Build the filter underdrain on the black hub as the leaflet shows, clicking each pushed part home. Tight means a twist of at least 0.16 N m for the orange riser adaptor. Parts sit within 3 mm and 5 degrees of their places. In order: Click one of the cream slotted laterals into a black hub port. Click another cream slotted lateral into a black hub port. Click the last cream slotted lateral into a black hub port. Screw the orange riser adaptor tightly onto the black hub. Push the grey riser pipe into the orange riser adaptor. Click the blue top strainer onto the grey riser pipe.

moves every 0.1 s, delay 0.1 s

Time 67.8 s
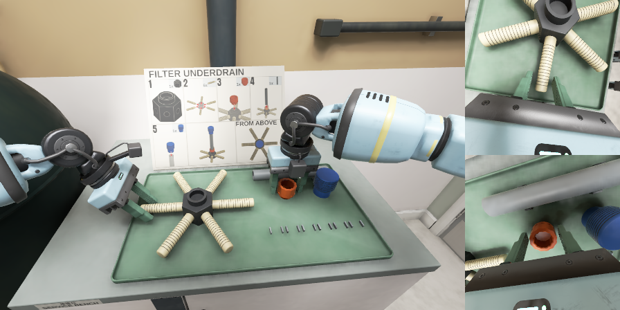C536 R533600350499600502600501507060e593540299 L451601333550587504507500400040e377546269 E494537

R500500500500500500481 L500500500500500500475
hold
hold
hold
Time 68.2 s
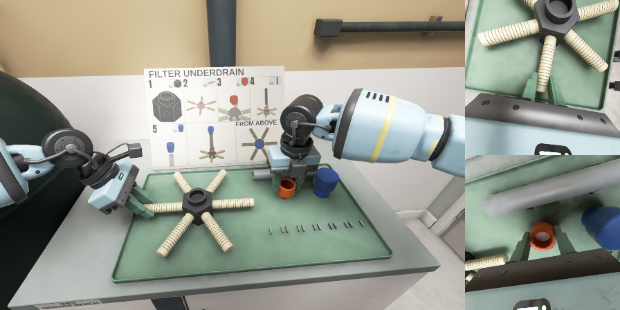C536 R533600350499600502600501507046e593540299 L451601333550587504507500400021e377546269 E494537

hold
R500500500500500500494
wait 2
R500493500
R500485500500499500500e500489499
R500473500500496500500
R498463500500492500500
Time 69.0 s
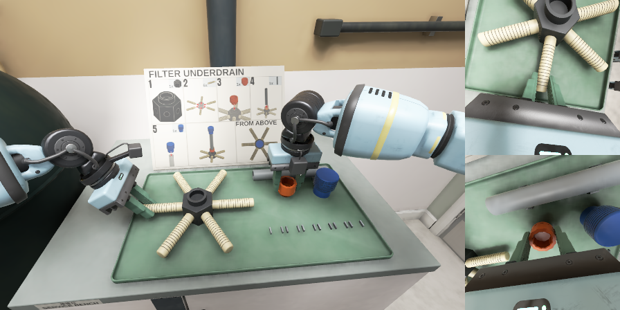C536 R533597350499600502600501508046e593538299 L451601333550587504507500400021e377546269 E494537

R488461497499487500500
R475465494499483500500
R463480491500483500500
R454493488500483500500
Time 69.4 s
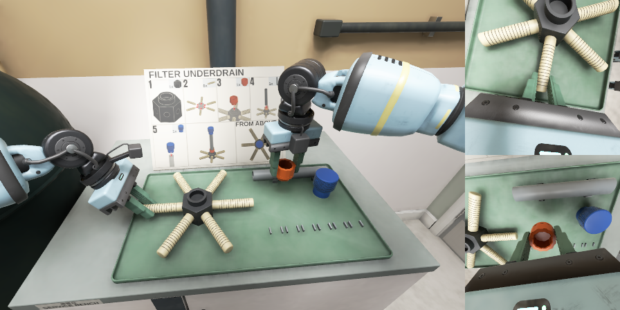C536 R527581348498600501596501526046e589531300 L451602333550587504507500400021e377546269 E494537

R451500487500483500500
R450500487500484500500
R450500487500484500500e461498505
R452499488500484500500e461497502
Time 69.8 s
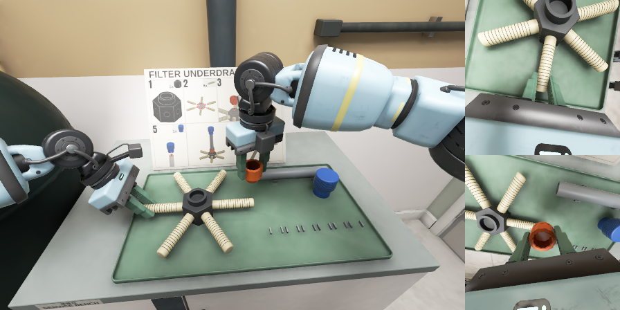C536 R506579343499600501586501550046e574531304 L451602333550587504507500400021e377546269 E494537

R455499489500485501500e463499501
R460501490500488501500e467501500
R469503492500493500500e473502499
R476503494500496500500e479501498
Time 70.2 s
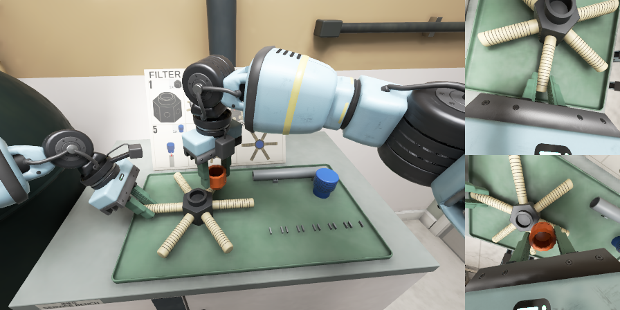C536 R486579338498600501573501568046e557530304 L451602333550587504507500400021e377546269 E494537

R482503495
R486503496
R493503498
hold
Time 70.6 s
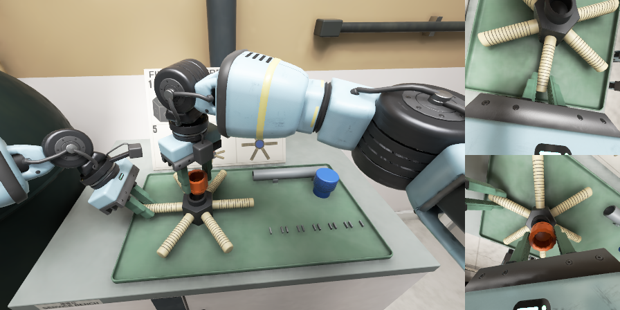C536 R477580335498600500571501571046e549531303 L451601333550587504507500400021e377546269 E494537

hold
hold
hold
R500501500
R500504500
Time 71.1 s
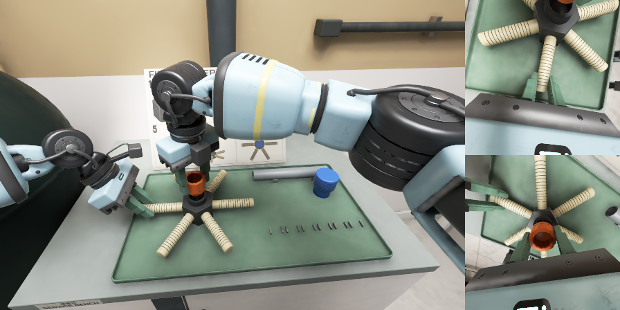C536 R477581335498600501571501571046e548531303 L451601333550587504507500400021e377546269 E494537

R500506500501500500500
R500506501
R500507501
R500508500
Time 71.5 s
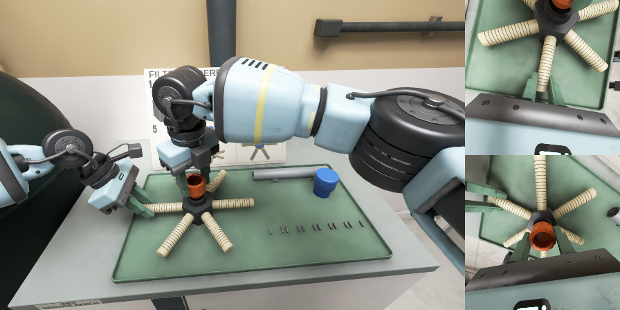C536 R477583335498600501571500571046e549532304 L451601333550587504507500400021e377546269 E494537

R500507499
R500506500500501499500
R500504500500507499500
R500502500500516500500
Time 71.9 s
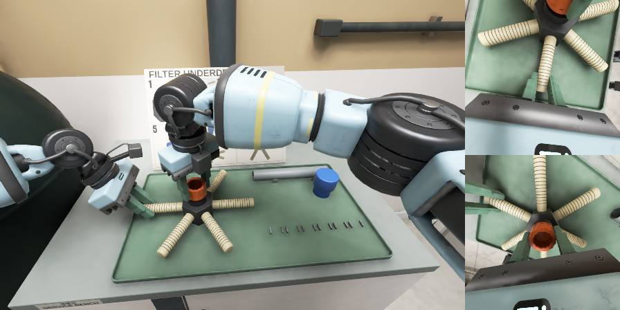C536 R477586335498600501571500570046e549533304 L451602333550587504507500400021e377546269 E494537

R500502500500532500500
R500502500500545500500
R500502500500538500500
R500502500500526500500
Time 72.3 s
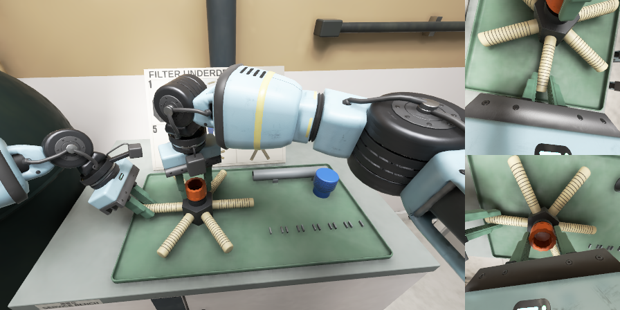C536 R477586335498600501595501532046e549533304 L451602333550587504507500400021e377546269 E494537

R500502500500520500500
R500502500500519500500
R500502500500518500500
R500502500500521500500
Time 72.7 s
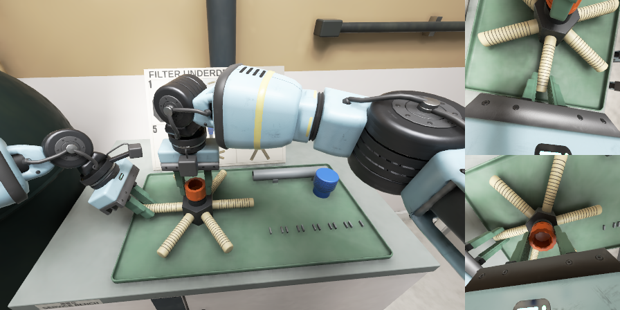C536 R477586335499600502600501499046e549533304 L451602333550587504507500400021e377546269 E494537

R500502500500534500500e500495499
R500502500499548500500
R500502500499554500500
R500502500500554500500 L500499500500500500500
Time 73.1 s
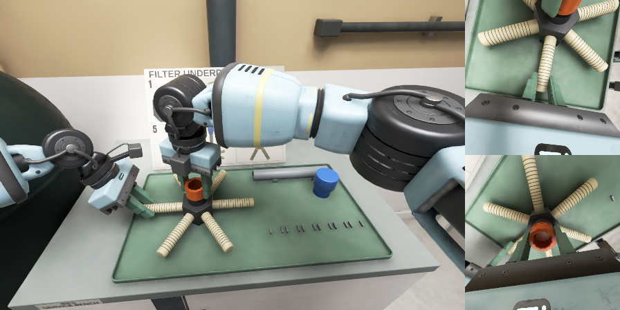C536 R477586335499600501587501450046e548531303 L451601333550587504507500400021e377546269 E494537

R500502500500555501500
R500502500500555501500
R500502500500555501500e500494499 L500500500
R500502500500555501500 L500500500
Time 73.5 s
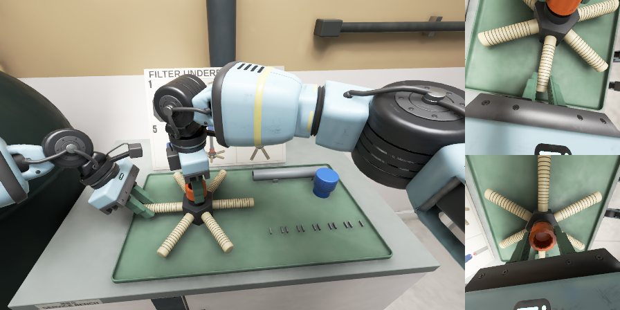C536 R477586335499600501522501402046e548530303 L451601333549587504508500400021e377545269 E494537

R500502500500556501500
R500502500500556501500
R499502500500555501500
R499502500500555500500e500492497
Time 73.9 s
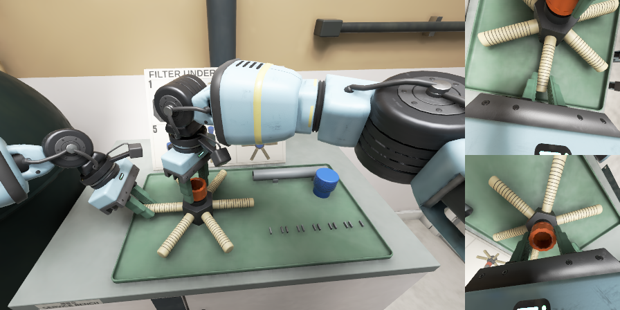C536 R477586335499600501442500418046e548527303 L451601333550587504508500400021e377545269 E494537

R499502500500555500500
R499501500501555501500
R499501500501555501500
R499501500500555500500
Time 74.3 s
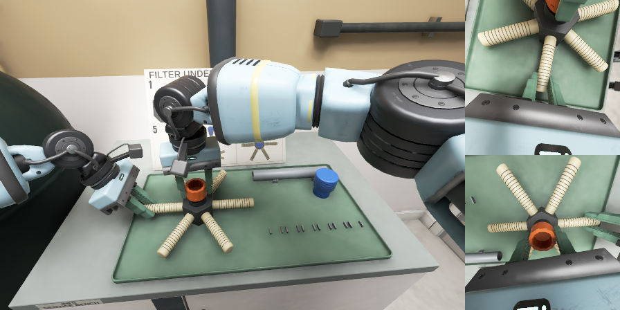C536 R477587335499600501401499488046e547524302 L451602333550587504507500400021e377546269 E494537

R499501500500554500500
R499501500500555500500e497490496
R499501500501555500500
R499501500501552500500
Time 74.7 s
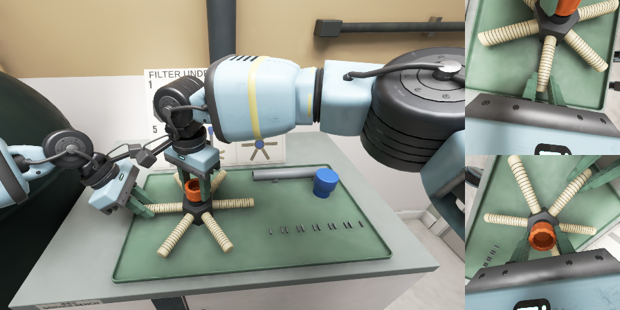C536 R477587335499600500425499566046e546521301 L451602333550587504507500400021e377546269 E494537

R499501500500544500500
R499501500500533500500
R499501500500518500500
hold
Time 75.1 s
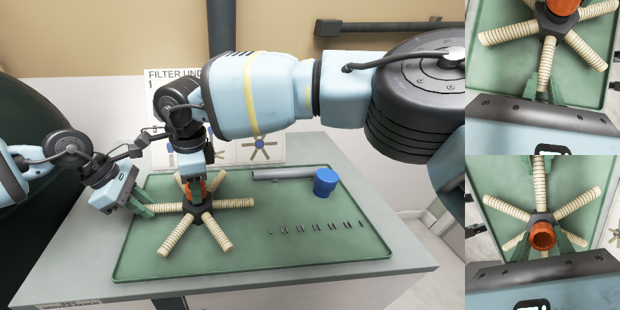C536 R477587335499600501481499598046e545518299 L451602333550587504507500400021e377546269 E494537

hold
R499501500501500500510
R499500500501499500500
R500500500500492500500
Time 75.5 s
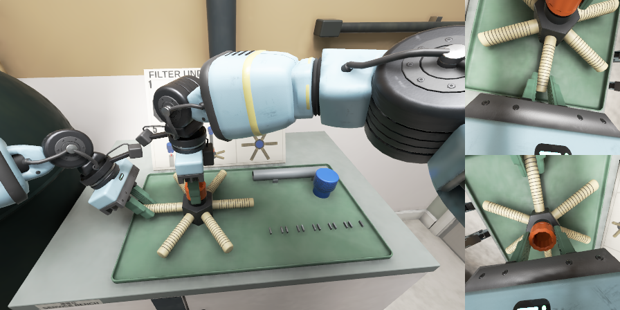C536 R477587335499600501487499599047e545518299 L451602333550587504507500400021e377546269 E494537

R500500500500484500500
R500500500500469500500
R500500500500454500500
R501500500500447500500
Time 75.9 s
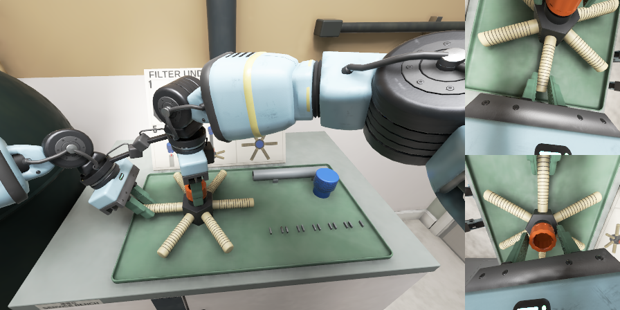C536 R476587335498600501461499592056e545519300 L451602333550587504507500400021e377546269 E494537

R501500500500446500500
R501500500501446500500
R501500500501447500500
R500500500500447500500
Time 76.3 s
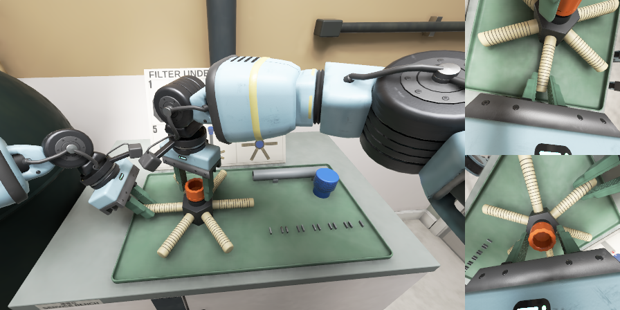C536 R477587335498600501406498534056e547523301 L451602333550587504507500400021e377546269 E494537

R500500500500446500500e500503501
R500500500500446500500
R501500500500447500500
R501500500500446500500
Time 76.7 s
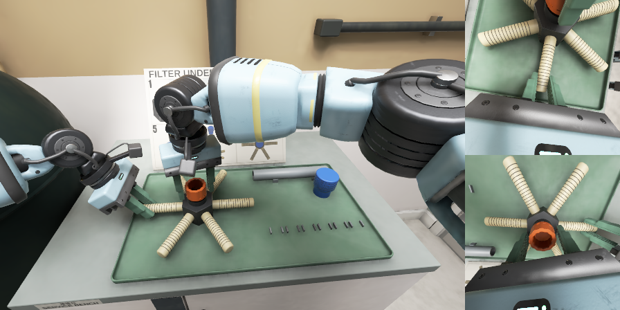C536 R477586335498600501411499455056e548525302 L451601333550587504508500400021e377545269 E494537

R500500500501446500500
R500501500501447500500
R500500501500446499500
R500500501500446499500
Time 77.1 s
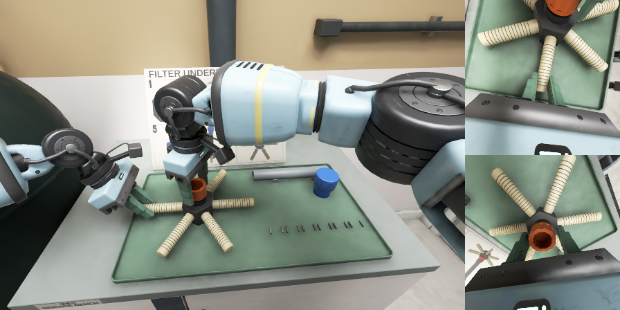C536 R477586335499600501472501404056e548528303 L451601333550587504507500400021e377545269 E494537

R500500500500447500500
R500500500500447500500
R500500500500446500500
R500500500500446500500e499502501
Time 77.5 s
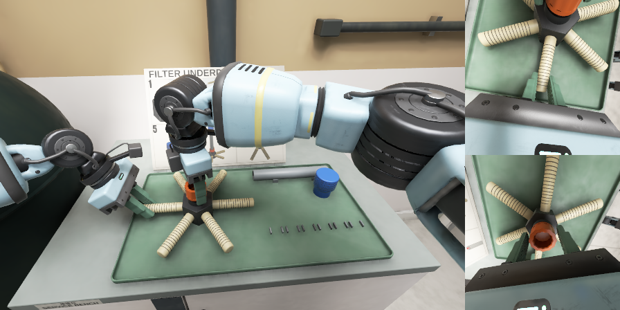C536 R477586335499600501551502414056e548531303 L451601333550587504507500400021e377545269 E494537

R500500501500447500500
R499500500500446500500
R499501500500446499500
R499500500500446499500
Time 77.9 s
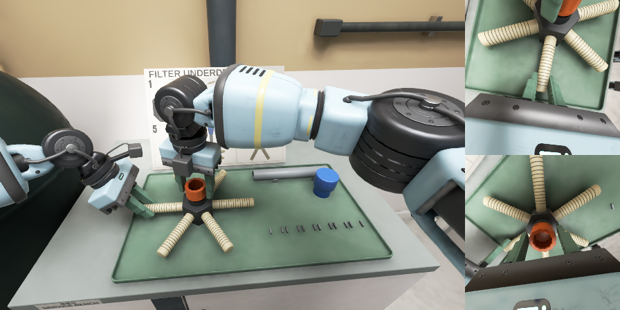C536 R477586335499600501598502479056e549532304 L451601333550587504507500400021e377545269 E494537

R499500500500448500500
R500500500500457500500
R501500500500468500500
R500500500500482500500
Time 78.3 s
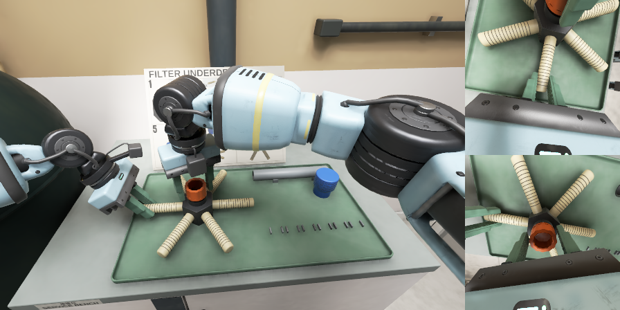C536 R477586335499600501585500552056e548534304 L451601333550587504507500400021e377545269 E494537

hold
hold
hold
R500500500500500500485
R500501500500501500500
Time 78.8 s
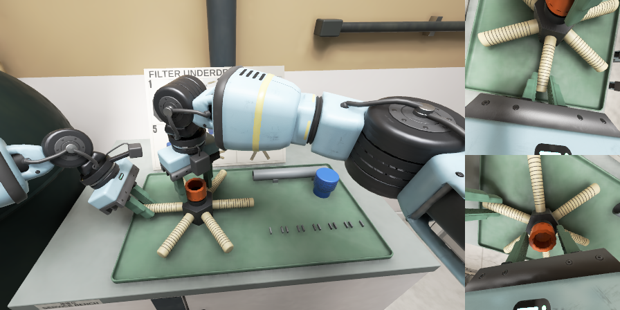C536 R477586335499600501576500565056e548534304 L451601333550587504507500400021e377545269 E494537

R500501500500507500500
R500501500500516500500
R500501500500532500500e501496499
R500501500500547500500
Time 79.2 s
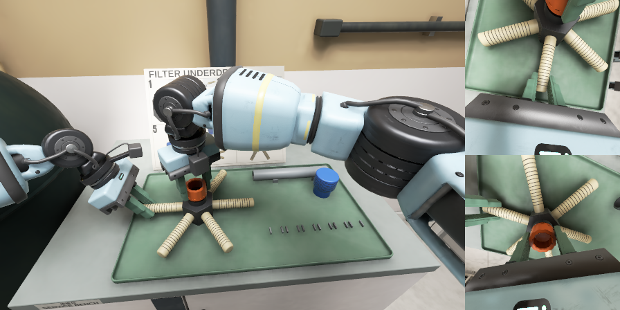C536 R477586335499600501583500556046e548534304 L451601333550587504507500400021e377546269 E494537

R500501499500554500500
R500501499500555500500
R500501499500555501500
R500500499500554501500e500494500
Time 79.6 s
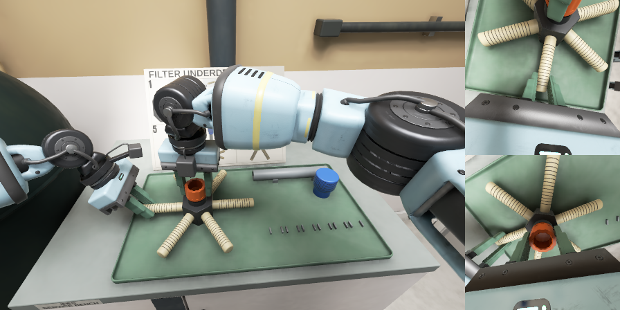C536 R477587335499600501598501482046e548533304 L451601333550587504507500400021e377546269 E494537

R500500499500554500500
R500500499500555500500
R499500499500555501500
R499500500500555501500
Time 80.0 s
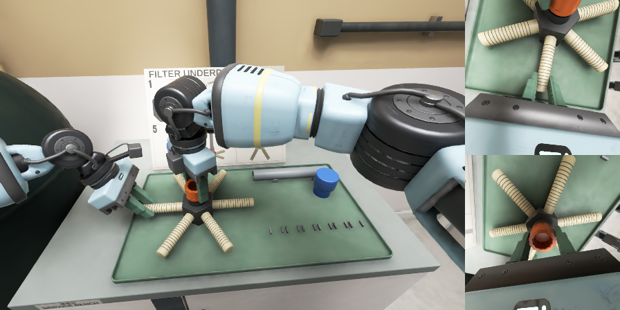C536 R477587335499600501552501415046e548530303 L451601333550587504507500400021e377546269 E494537

R499500500500555500500
R499500500501555500500e499492498
R499500500501554500500
R499500500500555500500
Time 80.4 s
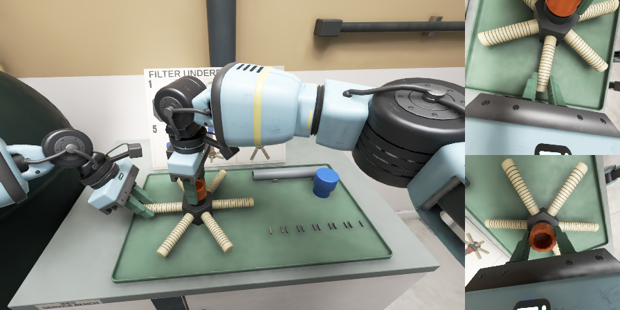C536 R477587335499600500472500404046e548528303 L451601333550587504508500400021e377546269 E494537

R499500500500555500500
R499500500501555500500
R500500500501555500500
R500500500500555500500e498490497
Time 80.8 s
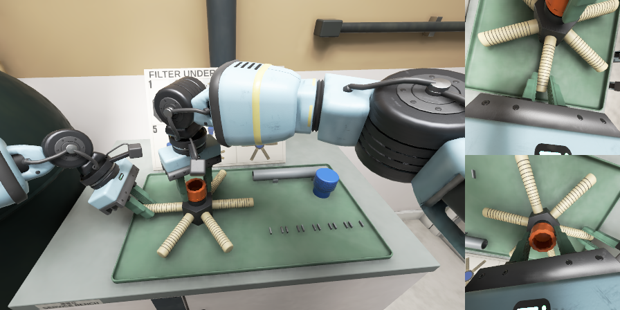C536 R477587335499600500410499457046e548526302 L451602333550587504508500400021e377546269 E494537

R500500500500554500500
R500500500500555500500
R500500500500555500500
R500500501500554500500
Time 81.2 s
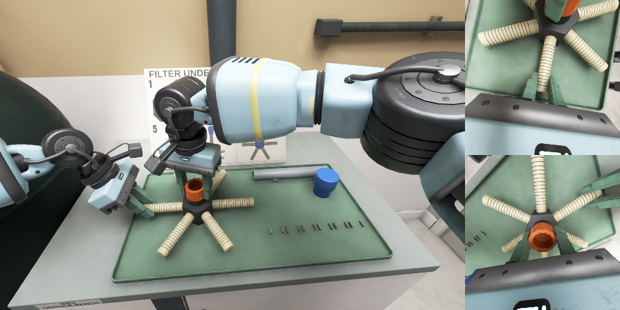C536 R477587335498600501408498538046e547523301 L451601333550587504508500400021e377545269 E494537

R500500501500554500500
R500500500500553500500
R500500500500543500500
R500500500500531500500
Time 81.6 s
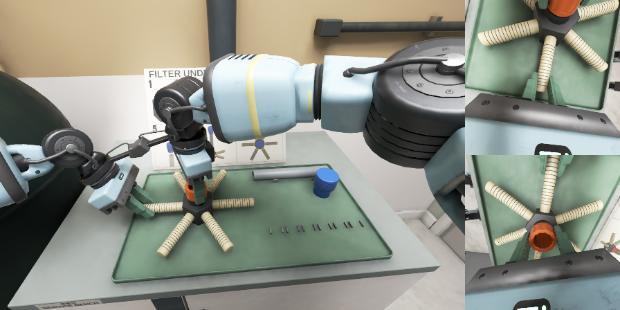C536 R477587335498600501465498594046e546520300 L451601333550587504508500400021e377545269 E494537

R500500500500517500500
hold
hold
R500499500500500500510
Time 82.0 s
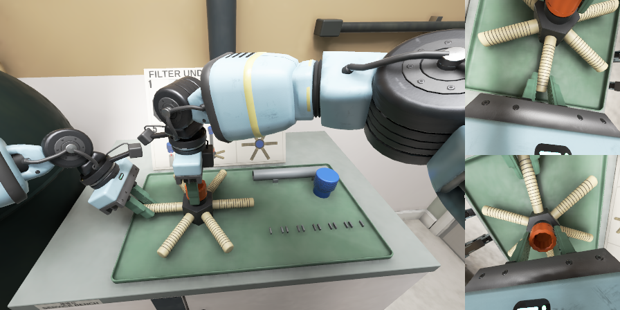C536 R477587335498600501494499600046e545518300 L451601333550587504508500400021e377545269 E494537

R500499500500499500500
R500499500500493500500
R500500500500484500500
R501500499500468500500
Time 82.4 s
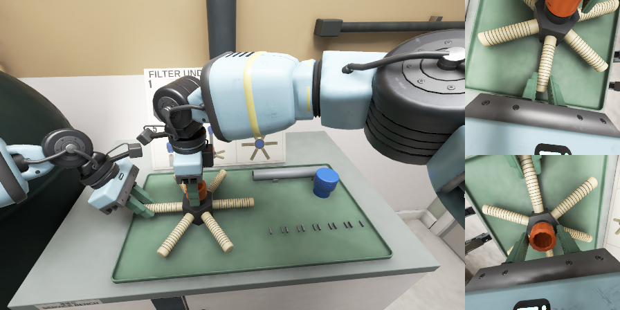C536 R476587335498600501489499599056e545519300 L451601333550587504508500400021e377545269 E494537

R501500499500453500500e503504502
R500500500500447500500
R500500500501446500500
R501500500501445500500
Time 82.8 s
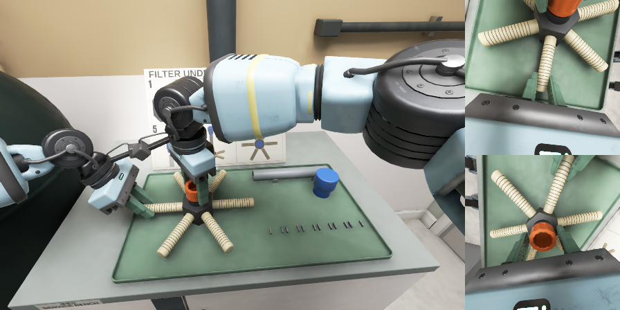C536 R477587335498600501433498574056e546521301 L451601333550587504508500400021e377546269 E494537

R501500500500445499500
R500500500500445499500
R500500500500446500500
R501501500500446500500
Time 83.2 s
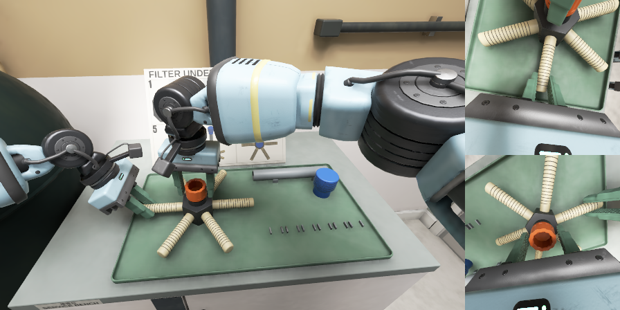C536 R477587335499600501400499499056e547525302 L451601333550587504508500400021e377546269 E494537

R501500500500446500500
R500500500500445500500
R500500501500445500500e502503500
R500500500500446500500
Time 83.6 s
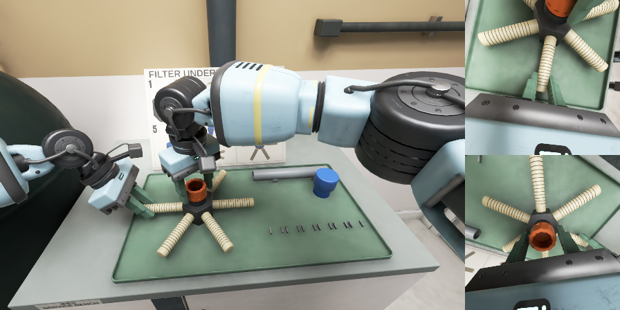C536 R477587335499600501434500425056e548528303 L451601333550587504508500400021e377546269 E494537

R500500500500446500500
R500500501500445500500
R500500501500445500500
R500500500500445500500
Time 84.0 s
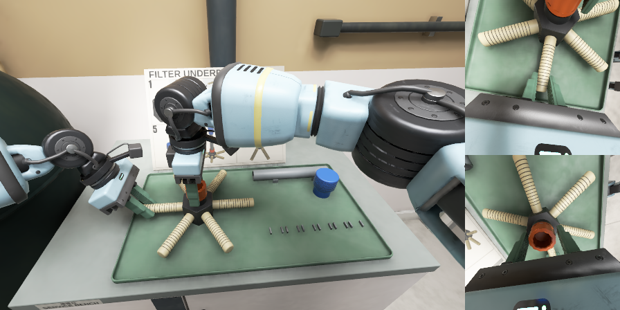C536 R477587335499600501511501401056e548530303 L451601333550587504508500400021e377546269 E494537

R500500500500446500500
R500500500501446500500
R500500500500446500500
R499500500500446499500e500501499
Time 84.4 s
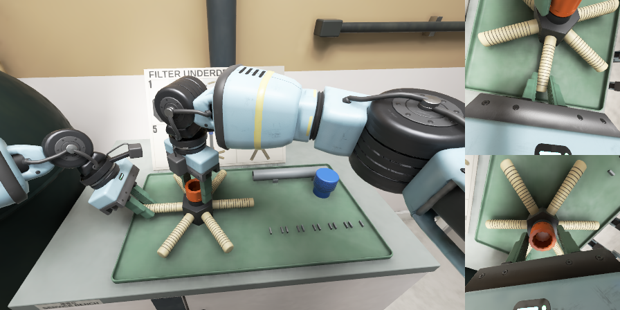C536 R477587335499600501581502442056e549532304 L451601333550587504508500400021e377546269 E494537

R499500500500445500500
R499500500500445500500
R500501500500447500500
R500500500500456500500
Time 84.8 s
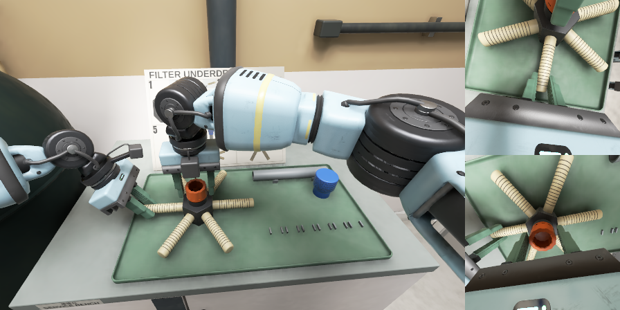C536 R477587335499600501598501521056e549534304 L451602333550587504508500400021e377546269 E494537

R500500500500468500500
R500500500500482500500
hold
hold
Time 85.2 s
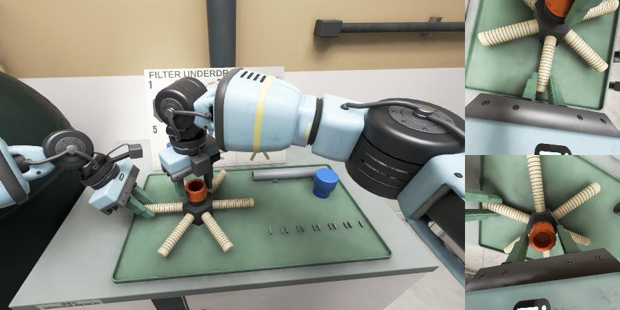C536 R477587335498600501575501566056e549535304 L451602333550587504508500400021e377546269 E494537

R500501500500500500485
R499501500500501500500
R500501500500507500500
R500500500500516500500
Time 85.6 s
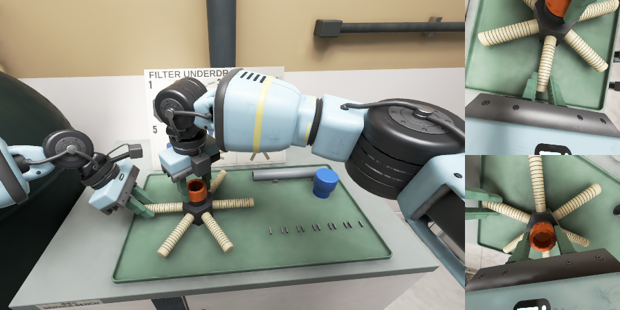C536 R477587335498600501575501566046e548535304 L451602333550587504508500400021e377546269 E494537

R500500500500533500500
R500500500500547500500e500494499
R500500500500553500500
R500500500500555500500
